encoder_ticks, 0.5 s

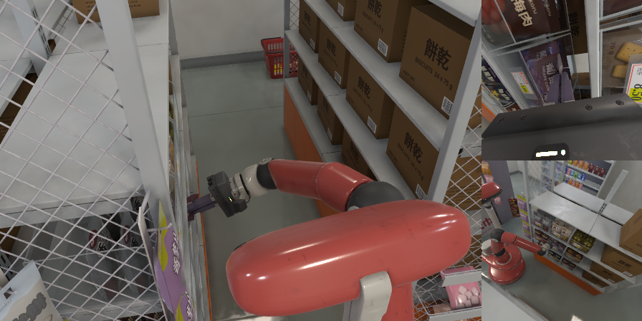R joints 0 16 22 104 75 60 -21, 491 354 185, -1 93 -35, 0 35 94, 2. Torso joints 192. Camera -294 295 917, 79 -8 -60, -14 -99 -6
2048,2231,2300,3227,2896,2731,1805,2,192

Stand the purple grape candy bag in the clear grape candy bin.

1988,2233,2286,3215,2758,2669,1945,3,192
